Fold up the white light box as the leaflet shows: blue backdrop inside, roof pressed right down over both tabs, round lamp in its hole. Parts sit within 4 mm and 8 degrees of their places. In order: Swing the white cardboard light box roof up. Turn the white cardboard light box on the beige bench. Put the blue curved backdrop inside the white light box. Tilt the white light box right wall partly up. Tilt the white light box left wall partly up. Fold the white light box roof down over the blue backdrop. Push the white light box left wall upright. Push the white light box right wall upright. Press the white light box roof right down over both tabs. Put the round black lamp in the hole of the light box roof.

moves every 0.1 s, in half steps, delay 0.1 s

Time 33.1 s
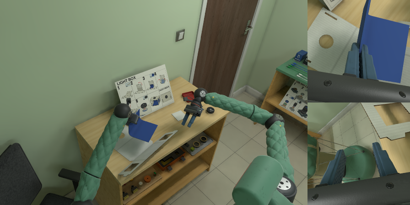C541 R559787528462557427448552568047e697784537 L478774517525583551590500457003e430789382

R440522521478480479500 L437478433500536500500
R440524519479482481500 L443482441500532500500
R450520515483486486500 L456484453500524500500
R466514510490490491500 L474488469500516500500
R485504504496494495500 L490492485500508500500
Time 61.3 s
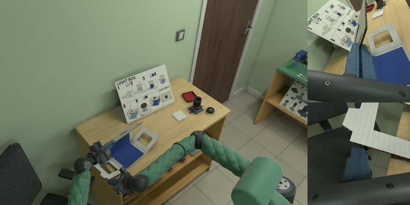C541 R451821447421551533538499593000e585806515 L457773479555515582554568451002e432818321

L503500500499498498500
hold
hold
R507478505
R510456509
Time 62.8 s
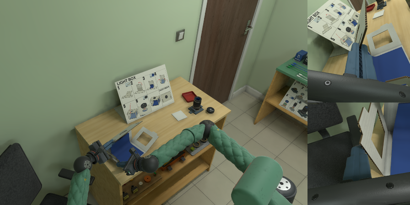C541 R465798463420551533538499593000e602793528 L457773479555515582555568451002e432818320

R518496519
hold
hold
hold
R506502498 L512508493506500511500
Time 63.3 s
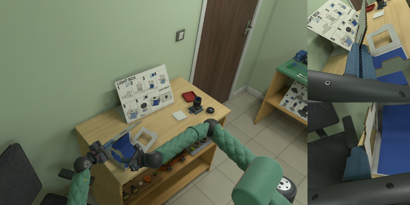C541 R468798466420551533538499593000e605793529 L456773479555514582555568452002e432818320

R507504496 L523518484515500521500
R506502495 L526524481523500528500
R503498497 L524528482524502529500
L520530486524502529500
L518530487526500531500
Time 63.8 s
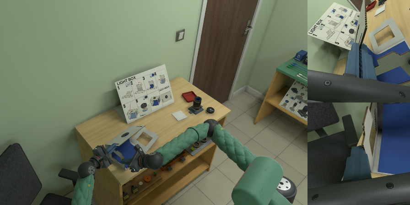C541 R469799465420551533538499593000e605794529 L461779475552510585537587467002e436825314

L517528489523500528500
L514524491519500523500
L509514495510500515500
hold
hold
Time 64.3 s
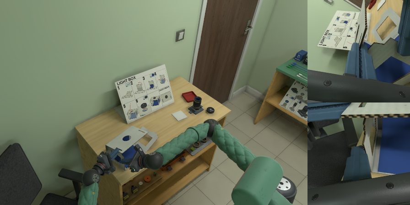C541 R469799466421551533538499593000e605794529 L463784473550507586522596480002e440832311

hold
R504496502 L503500497500502500500
L503508497505502506500
L506514498510500512500
L506518498513500515500
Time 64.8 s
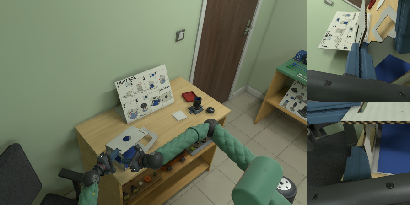C541 R469799466420551533538499593000e605794530 L464785473550505587517597484002e442835311

L503516497511500514500
L502510499
L503504500501500504500
L503500500498500501500
hold
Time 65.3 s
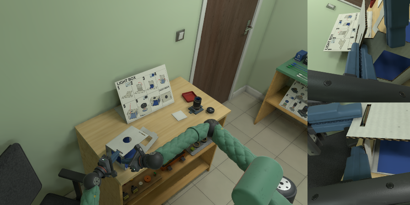C541 R469799466421551533538499593000e605794530 L464788473550503587510599490002e444839311

R506496498
R515490493
R528482490
R548480499500498500500e531490516
R565486516500496500500e557492525 Le498500504
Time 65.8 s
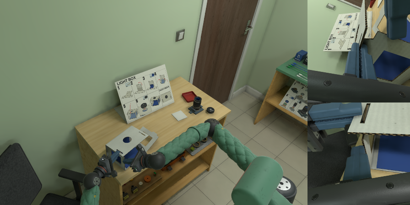C541 R476797465420551532537499593000e608793531 L464788473550503587510599490002e444839311

R575500544500494497500e592504535
R579512567499492496500e613512536
R580518577497492497500e627512534
R578520575499492498500e625512526
R575520575500492497500e626510520
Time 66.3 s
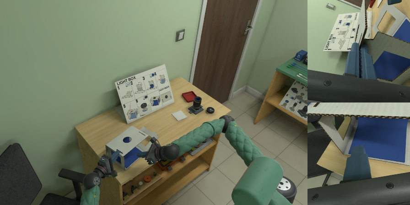C541 R494800480419553527531499595000e637793540 L464788473550503587510599490002e443838311

R576522580499492496500e629504515
R575522581499492496500e630502509
R573524582497492497500e626502502
R569524583499492498500e618500495
R566524588499494498500e616496492
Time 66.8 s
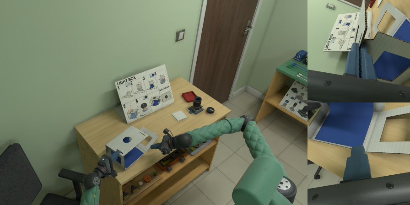C541 R515807504419555520524499597000e671793541 L464788473550503587510599490002e443838311

R563524588500494497500e605494488
R557526585500494497500e592496486
R540526573e566496489
R520528559499498498500e536500493
R496528539e502508499
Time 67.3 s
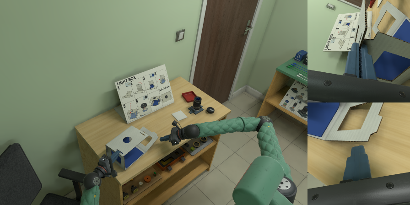C541 R525815523420557517520499598000e692792538 L464788473550503587510599490002e444839311

R477528522500498500500e476518502
R469524510
R474518506
R487508503
R497500500
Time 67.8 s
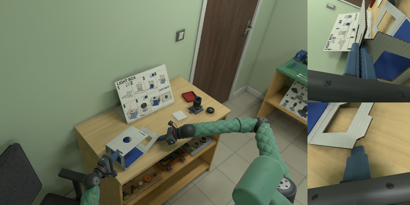C541 R519820525419557516519499598000e687795538 L464788473550503587510599490002e444838311

hold
hold
R498476494
R491456486
R482440476
R473438468e452472511
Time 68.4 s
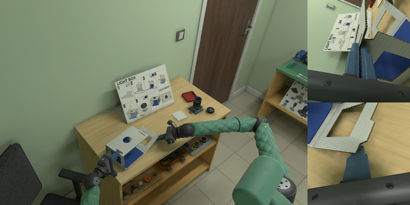C541 R517814524419557516520499598000e683793540 L464788473550503587510599490002e444838311

R464440457
R460446452
R455460446
R454470445e424492506
R459484451
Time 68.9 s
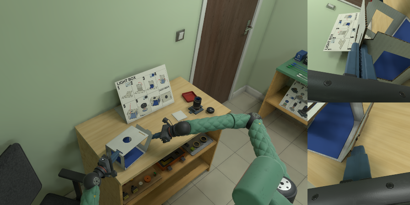C541 R505801510419557517520499598000e667788542 L464788473550503587510599490002e444838311

R472494463
R486498480
hold
hold
hold
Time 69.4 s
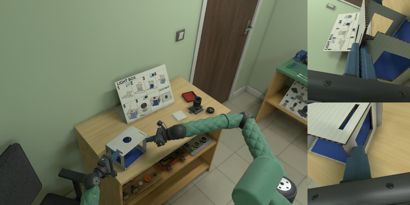C541 R501800506419557517520499598000e661788542 L464788473550503587510599490002e444838311

hold
L502500499500500500500
L502508499506500508500
L502518499511500514500
L503520500512500514500
L503518500506500508500
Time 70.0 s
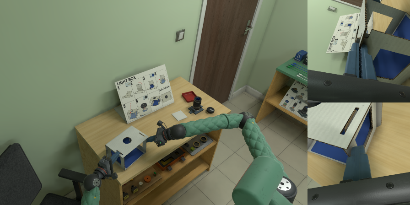C541 R501801506419557517520499598000e661788542 L464790473550501587503600498002e447844312

L503510500501500504500
hold
hold
L503502500
L502498499
L503494497
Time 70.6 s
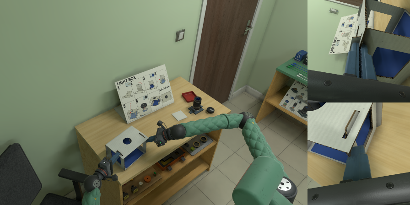C541 R501801506419557516520499598000e661788542 L464791472550500587500600499002e447845312

L503490497
L503490497
hold
hold
hold
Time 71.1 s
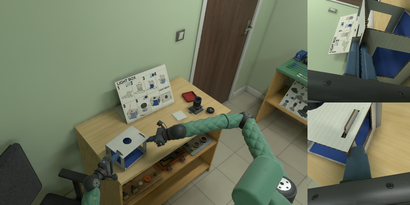C541 R501800506419557516520499598000e661788542 L464790472550501587501600498002e447844312

L502498499
L502500499500500500524
hold
hold
hold
hold
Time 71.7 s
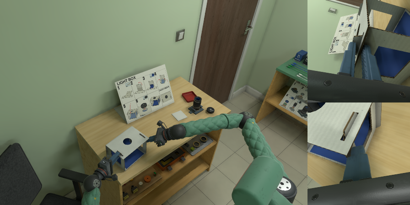C541 R501801506419557516520499598000e661788542 L464791472550501587501600498026e447844311

hold
R504496499 L502496496
R516488497 L494496484
R530478496500500500506 L483496467500498500500
R552472501500502500500 L463492453500496500500
R571472514500504500510e563482497 L444486448501492502500
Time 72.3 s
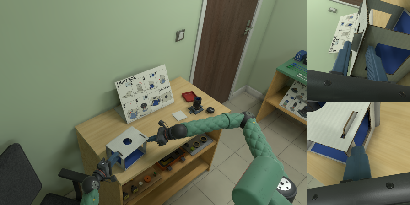C541 R505798505419557516520499598002e666786542 L461790468549501587501600498026e448843305

R586484541499508498500e586486494 L438482453500490500500
R591500560499510498506e596494488 L442480465500490500500
R593512571499510498500e605500483 L457484476500492500500
R595510574499512498507 L472490485
R594510573499512496500 L488494492
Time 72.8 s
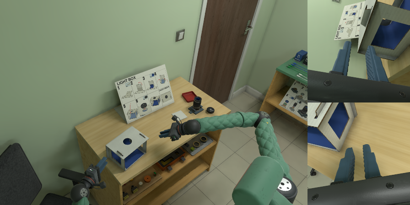C541 R530797520422558523528500596023e693784538 L446787458542501591501600498026e449840297

R596508571500512497507e598496471
R594510573499512498500e602492467
R596510571499512498507
R594510573500512497500
R594512573499510496507
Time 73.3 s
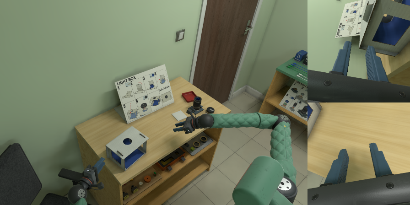C541 R554800539426560531539500592037e720782529 L446787458542501591501600498026e449840297

R593508571499510498500e579492458
R593508571499512498507e576486457
R593508568499512498500
R594510573500512497507
R593510571500512497500
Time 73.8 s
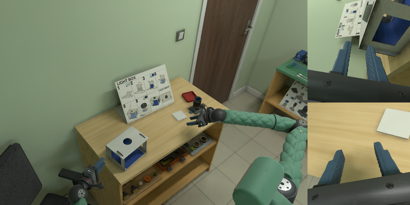C541 R578803557431561537547500588058e740780516 L446787458542501591501600498026e449841297

R597510573500512497507
R594508570499512498500
R592510570499512498507e546488462
R592508570500512497500e539486465
R592508570500512497507
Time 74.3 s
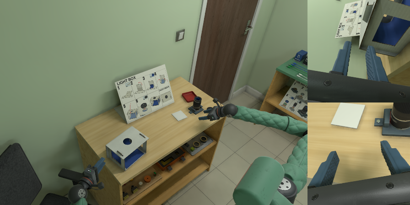C541 R600806574435563543556500583072e755777504 L446787458542501591501600498026e449840297

R590510568497512497500
R589508566499512498504
R576504557500510497500
R560504544500508497500
R539502528
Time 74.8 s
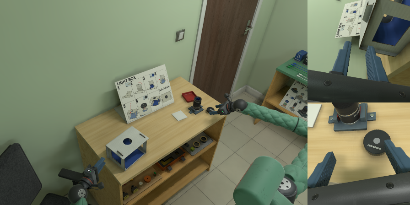C541 R622809591441565549563499577083e762775497 L446787458542501591501600498026e449840297

R524500516
R511498507500502500500
hold
hold
hold
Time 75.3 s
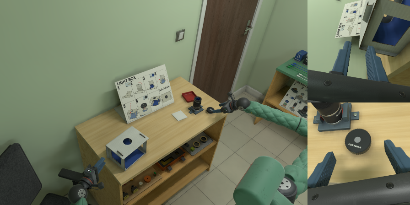C541 R626810594442565550565499576083e763775496 L446787458542501591501600498026e449840298

hold
R497496497 L499498496
L499500496
hold
R500496497
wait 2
R488510507
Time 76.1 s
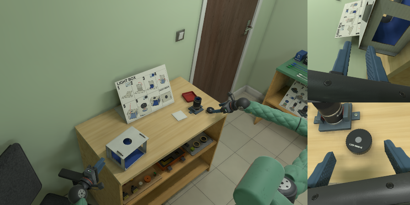C541 R626809594442565550565499576083e763775496 L446787458542501591501600498026e449841297

R477526516
R471534521 L499498498
R472532523
R473526520
R478522518
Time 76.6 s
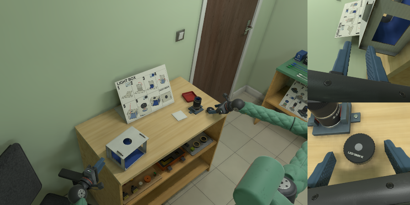C541 R619818600442565550565499576083e757778503 L446787458542501591501600498026e449841297

R486510509
hold
R502496499
R502496499500500500460
R502498499500500500460
R499496498500500500460
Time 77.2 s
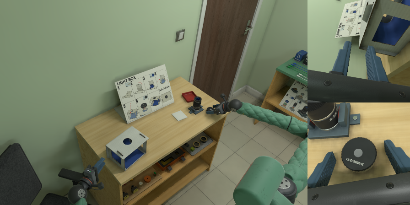C541 R618819601442565550565499576067e755779504 L446787458542501591501600498026e449841297

R500496497502500499460 L500498497
R500496497502500499490
R500496497500500500490
R500496497500500500490
hold
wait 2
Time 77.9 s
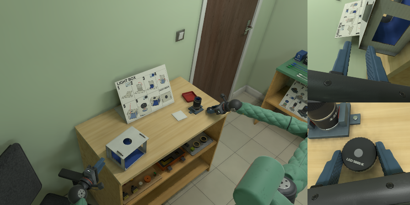C541 R618819601443565550565499576056e755779504 L446787458542501591501600498026e449841297

hold
hold
hold
R502496499
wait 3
R500482500
R499464498
R492442491e494490508
R482430478501498502500e491484510
R460432455500496500500
